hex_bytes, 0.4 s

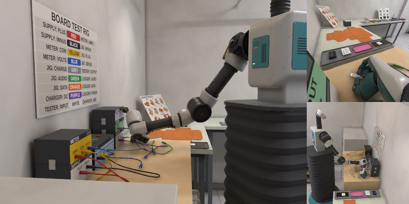R -95 331 1374, -37 82 43, 76 0 65, 1, tips 18 34 106, 19 57 108, 6 43 67, -10 40 59, -21 40 54. Base. Camera 1198, 0 8 100, 100 1 0

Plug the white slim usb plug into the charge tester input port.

86080C776800800800FFF8008008008008008008008017E280280C7D87FE8097F3800800800
